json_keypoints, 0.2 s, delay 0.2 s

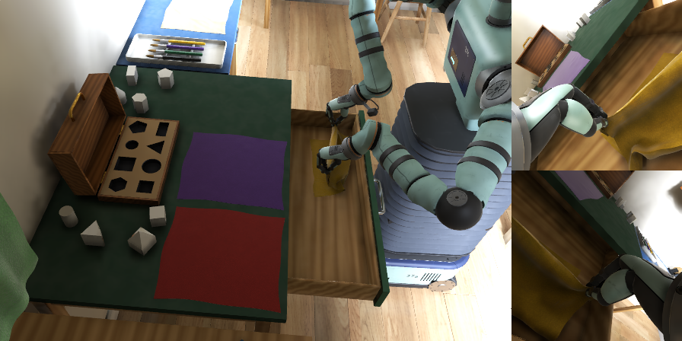R 425 3 782, 1 -1 -100, 99 -16 1, 0, tips 13 31 104, 18 39 104, 3 37 104. L 464 206 783, 1 -1 -100, -99 16 -1, 0, tips 13 -29 103, 18 -38 104, 4 -33 102. Base. Camera 681 1032 1728, -1 -65 -76, -100 -4 5
{"right": {"points": [423.8, 3.9, 901.9, 414.8, 4.9, 781.8, 434.5, 1.6, 782.0], "thumb": [12.9, 30.7, 103.5], "index": [18.1, 38.8, 104.4], "middle": [3.4, 36.6, 104.1]}, "left": {"points": [463.3, 206.3, 902.5, 454.3, 207.3, 782.5, 474.1, 204.1, 782.6], "thumb": [12.8, -29.1, 103.2], "index": [17.8, -38.1, 104.1], "middle": [4.1, -32.6, 101.9]}, "base": [0.0, 0.0, 0.000]}

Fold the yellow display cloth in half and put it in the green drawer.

{"right": {"points": [430.3, 9.2, 919.0, 411.0, 10.5, 800.2, 430.7, 7.9, 798.6], "thumb": [18.8, 70.6, 77.5], "index": [13.6, 12.4, 86.2], "middle": [5.7, 23.2, 95.0]}, "left": {"points": [460.7, 212.2, 919.0, 441.8, 214.5, 800.1, 461.6, 212.0, 798.6], "thumb": [18.9, -67.6, 79.1], "index": [13.2, -11.4, 85.4], "middle": [5.2, -24.0, 96.5]}, "base": [0.0, -0.1, 0.000]}
